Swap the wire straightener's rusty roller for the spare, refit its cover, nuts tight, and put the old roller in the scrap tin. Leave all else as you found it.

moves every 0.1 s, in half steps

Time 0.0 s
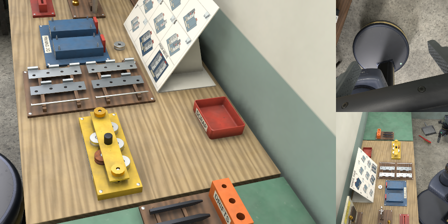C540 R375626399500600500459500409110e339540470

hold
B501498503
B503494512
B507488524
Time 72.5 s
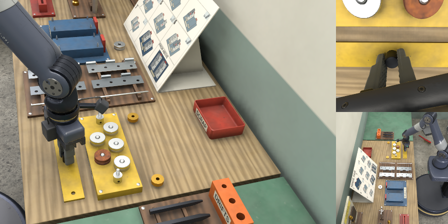C540 R461683413500600500558500419020e412556423

hold
hold
hold
hold
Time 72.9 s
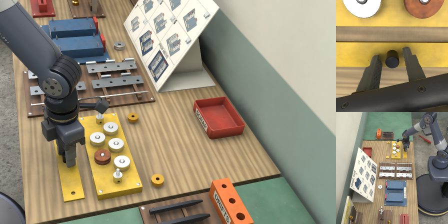C540 R460683413500600500558500419036e412556423

R500490498500502500512
R500470498500506500500
R504444499500512500500
R518420499500520500500
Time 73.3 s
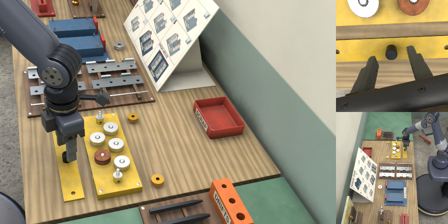C540 R461674413500600500553500415048e408553423

R544420498500524500500
R581452496500524500500
R593494496500524500500
R573522497500524500500
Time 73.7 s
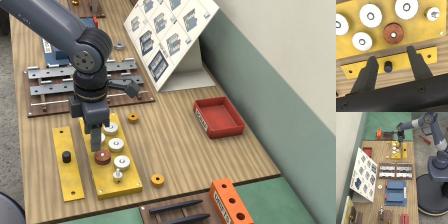C540 R478667412500600500536500407048e411555424

R542530497500522500500
R516518497
R502504500
hold
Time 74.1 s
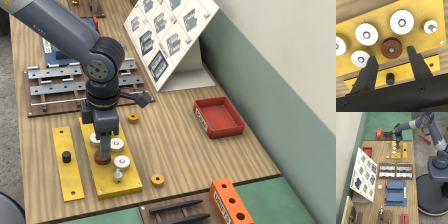C540 R482670412499600500529500404048e417559423

hold
R498520500
R498538500
R498542500
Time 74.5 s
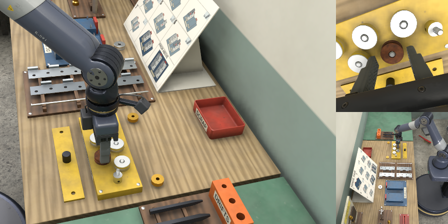C540 R482676412500600500529500404048e419561423

R498536500500500498460
R498520500500500498460
R498504500500500500460
R498498500500500500461
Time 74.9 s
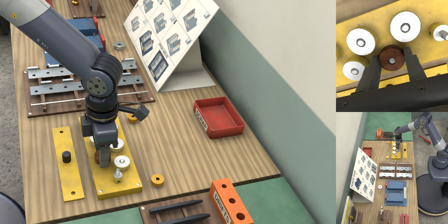C540 R481679412500600500529500404038e421563423

hold
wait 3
R498490500
R498480500
R498470500
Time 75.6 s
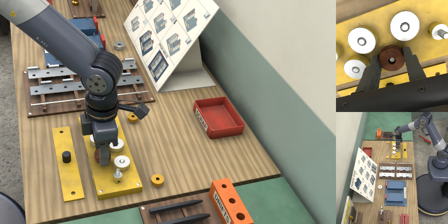C540 R481678412500600500529500404037e420562423

R498462500
R505450505
R519444515
R549454534
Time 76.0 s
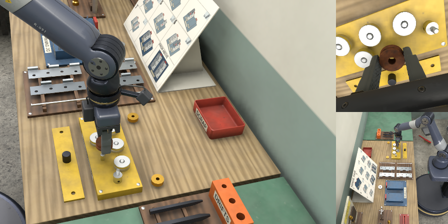C540 R483668414500600500529500404037e416559424

R577472553
R588492563
R588506563
R570540551
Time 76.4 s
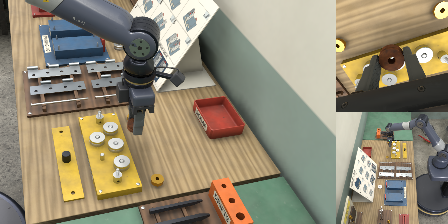C540 R501665427499600499529500404037e427567430

R546572532
R521578515
R505568503
R498546498
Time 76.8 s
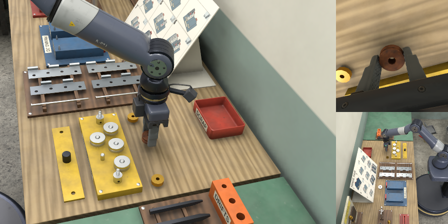C540 R508681432500600500529500404037e436578432

R498526498
R498510498
hold
R498500500
hold
R498498500
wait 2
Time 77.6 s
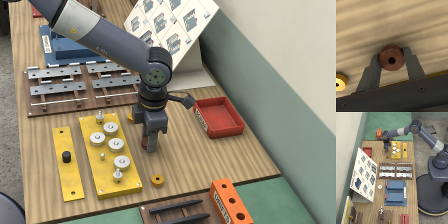C540 R508684432500600500529500404037e437580432

hold
R498498498500500500513
hold
hold
hold
